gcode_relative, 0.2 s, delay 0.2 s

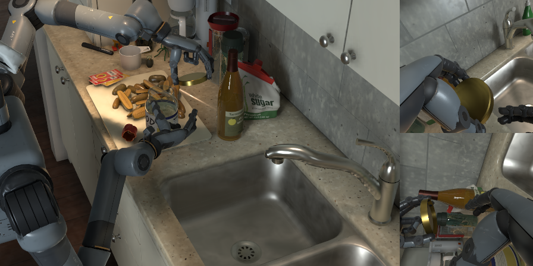R 522 65 1096, 37 88 29, 88 -23 -42, 96, tips 16 -13 122, 29 106 123, 6 107 125, -13 40 67. L 595 103 1165, 6 -34 -94, -94 29 -16, 76, tips 17 0 124, 28 -92 125, 6 -92 125, -14 -43 56. Camera -5 -1255 2075, 33 73 -60, 91 -41 1

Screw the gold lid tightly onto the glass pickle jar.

T1 G91 G1 X-10.2 Y12.1 Z-16.4 A-9.0 B-2.2 C-3.3 S96.0
T2 G91 G1 X-12.9 Y21.9 Z-8.8 A4.1 B2.2 C9.5 S60.9
